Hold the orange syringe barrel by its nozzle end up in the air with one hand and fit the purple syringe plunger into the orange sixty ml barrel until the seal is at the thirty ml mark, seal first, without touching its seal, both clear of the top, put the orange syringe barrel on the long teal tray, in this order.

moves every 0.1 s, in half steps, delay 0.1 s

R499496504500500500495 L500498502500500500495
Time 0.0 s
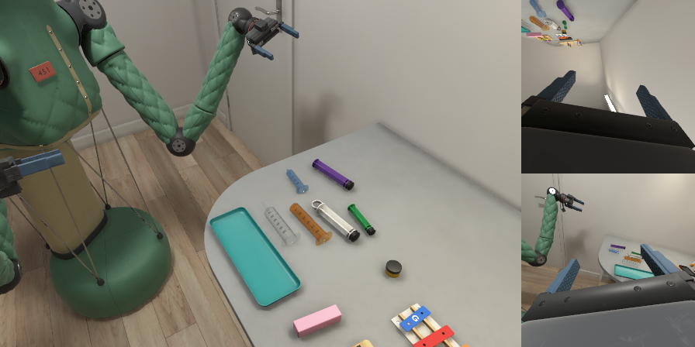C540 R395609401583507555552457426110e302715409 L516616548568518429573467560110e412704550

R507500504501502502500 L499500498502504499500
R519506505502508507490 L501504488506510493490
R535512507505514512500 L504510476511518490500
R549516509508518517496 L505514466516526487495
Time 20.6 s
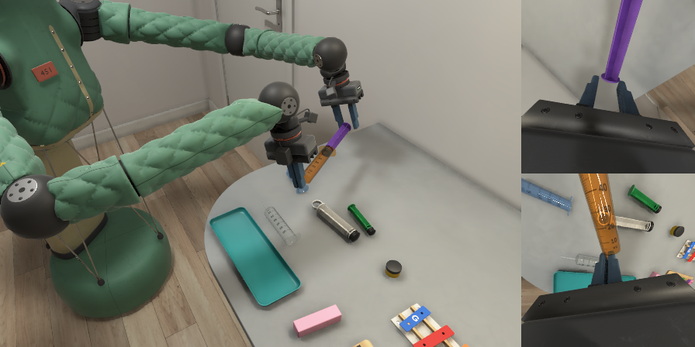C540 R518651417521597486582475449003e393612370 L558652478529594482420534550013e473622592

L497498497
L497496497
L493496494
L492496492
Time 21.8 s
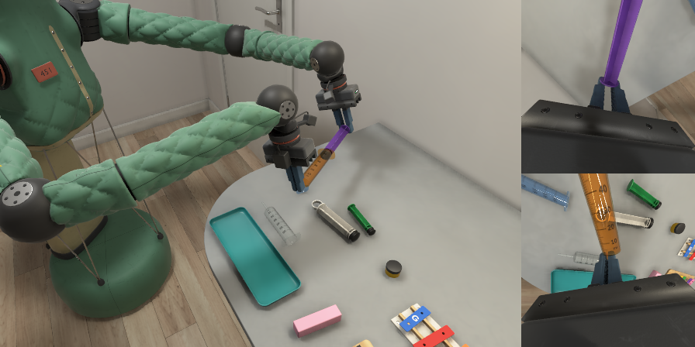C540 R517652415521597486582475448003e391613368 L556652474529594481420535549013e474622590

L475494467
L474494464
L473496462495506503500
L471496461
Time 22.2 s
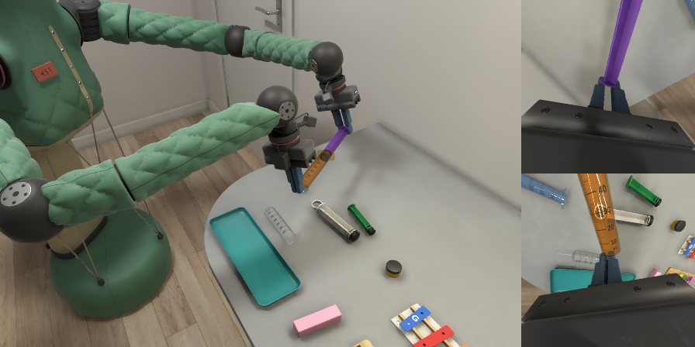C540 R517652414520597486581475448003e391613368 L555652472529594482420534549013e474622589

L471496460
L470496457
L468496455
L466494454
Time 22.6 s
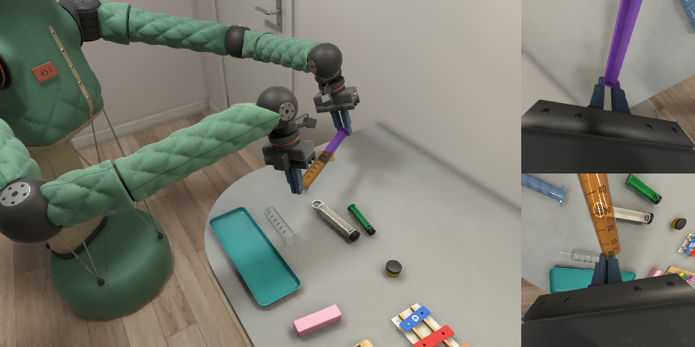C540 R516652413520597485581475447003e391613368 L554652470529594482420534549013e474622588

L466494454
L466496454
L466496454
L466496454
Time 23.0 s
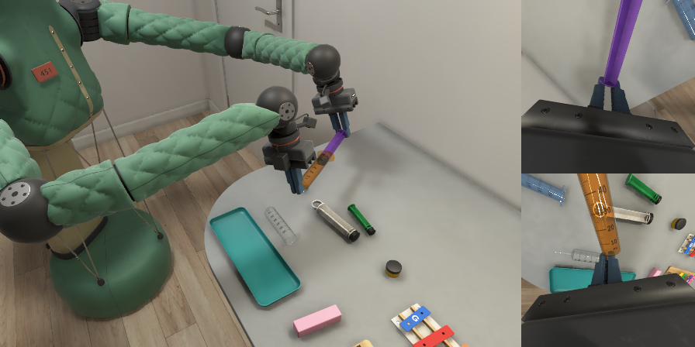C540 R516652413520597485581475447003e391613368 L553652468530594482420534549013e474622586

L466496454
L466496454
L466496456
L466494456
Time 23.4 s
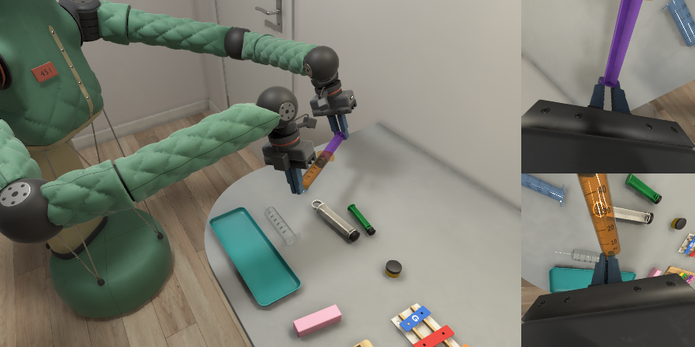C540 R516652413520597485581475447003e391613368 L551652466530594482420534549013e474623585

L469494459
L474496466
L478496472
L479496476
